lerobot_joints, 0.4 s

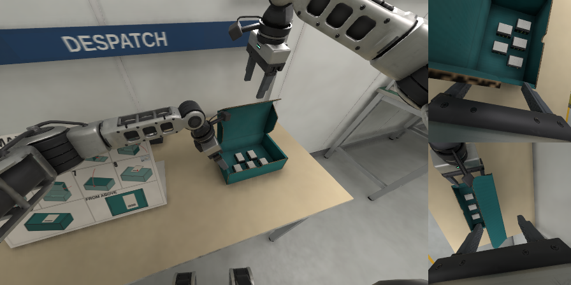R joints 97 31 -74 82 86 -100 -55, 534 -149 1125, 20 6 -98, 95 24 21, 75. L joints 71 19 -84 92 74 -67 -5, 452 -44 904, 10 -39 -92, -97 -24 0, 99. Torso joints 437. Base. Head -3 46. Camera 118 -4 1311, 70 -4 -72, -6 -100 0
{"right_j1.pos": 97.0, "right_j2.pos": 31.4, "right_j3.pos": -74.1, "right_j4.pos": 81.7, "right_j5.pos": 86.3, "right_j6.pos": -100.4, "right_j7.pos": -54.6, "right_grip.pos": 68, "left_j1.pos": 71.0, "left_j2.pos": 19.4, "left_j3.pos": -83.7, "left_j4.pos": 91.6, "left_j5.pos": 74.3, "left_j6.pos": -67.0, "left_j7.pos": -5.2, "left_grip.pos": 90, "t1.pos": 436.6, "forward.pos": 0.0, "left.pos": 0.0, "turn_left.pos": 0.0, "pan.pos": -3.4, "tilt.pos": 45.8}

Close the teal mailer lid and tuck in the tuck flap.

{"right_j1.pos": 98.0, "right_j2.pos": 19.8, "right_j3.pos": -76.9, "right_j4.pos": 58.3, "right_j5.pos": 88.6, "right_j6.pos": -107.5, "right_j7.pos": -64.5, "right_grip.pos": 68, "left_j1.pos": 70.2, "left_j2.pos": 18.6, "left_j3.pos": -84.9, "left_j4.pos": 90.2, "left_j5.pos": 73.2, "left_j6.pos": -66.8, "left_j7.pos": -5.2, "left_grip.pos": 90, "t1.pos": 435.6, "forward.pos": 0.0, "left.pos": 0.0, "turn_left.pos": 0.0, "pan.pos": -3.3, "tilt.pos": 45.8}
